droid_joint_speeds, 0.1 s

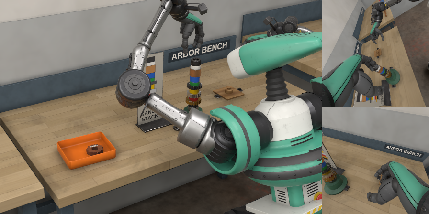R joints 142 82 -93 117 -77 65 -133, 539 -236 222, 0 49 -87, 100 1 0, 32, tips 15 14 124, 15 79 125, 7 43 74, -10 40 66, -22 39 60. L joints 142 42 -70 92 122 -90 -5, 476 78 365, 1 0 -100, -35 94 0, 52, tips 15 -13 124, 24 -80 126, 6 -80 125, -10 -40 66, -22 -39 60. Torso joints 77. Base. Camera -769 1017 957, 74 -49 -47, -54 -84 2

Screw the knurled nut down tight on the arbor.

done
